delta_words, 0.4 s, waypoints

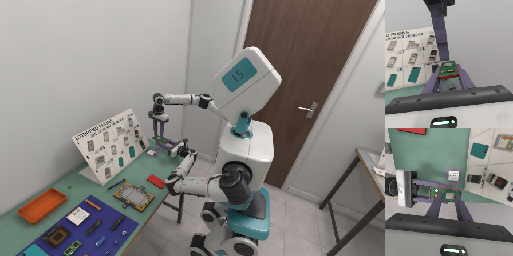R -165 675 998, 0 100 -1, -85 0 53, 39. L -155 722 998, -85 1 53, 53 0 85, 47. Base. Camera 807, 5 51 86, 100 -9 0

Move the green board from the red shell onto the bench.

R away 6 tipaway 1 cw 1 L right 0 tipaway 0 close 10 B500500500
